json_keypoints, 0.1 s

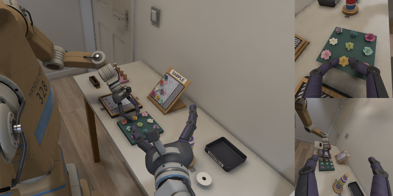R 350 -234 372, 35 93 -7, 86 -29 43, 126, tips 0 -74 146, 0 74 147. L 422 159 32, 35 -57 -74, -86 -51 -1, 24, tips 0 20 146, 0 -21 147. Base. Camera 157 -562 718, 33 73 -60, 92 -38 5
{"right": {"points": [308.0, -345.7, 380.7, 287.4, -212.6, 340.9, 412.4, -254.6, 403.7], "thumb": [0.0, -74.4, 146.1], "index": [0.0, 73.6, 146.7]}, "left": {"points": [380.0, 227.5, 121.1, 402.9, 147.7, 31.6, 441.1, 170.4, 32.1], "thumb": [0.0, 20.2, 145.9], "index": [0.0, -20.8, 146.7]}, "base": [0.0, 0.0, 0.000]}

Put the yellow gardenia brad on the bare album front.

{"right": {"points": [308.1, -345.6, 380.7, 287.5, -212.5, 340.7, 412.4, -254.5, 403.7]}, "left": {"points": [380.1, 227.5, 121.0, 410.1, 151.9, 31.7, 434.1, 166.2, 32.0], "thumb": [0.0, 17.3, 144.9], "index": [0.0, -17.1, 145.6]}, "base": [0.2, -0.1, 0.000]}
